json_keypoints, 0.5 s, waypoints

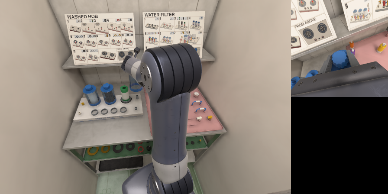R 646 -107 344, 75 -37 -56, -44 -90 1, 47. Base. Camera 15 118 738, 64 -30 -70, -43 -90 0
{"arm": {"points": [556.5, -62.4, 410.3, 660.7, -76.3, 343.4, 631.2, -136.8, 343.8]}, "base": [0.0, 0.0, 0.000]}

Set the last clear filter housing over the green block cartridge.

{"arm": {"points": [605.0, 25.5, 399.4, 710.4, -6.8, 344.4, 681.0, -54.2, 344.1]}, "base": [-0.1, -0.2, 0.000]}
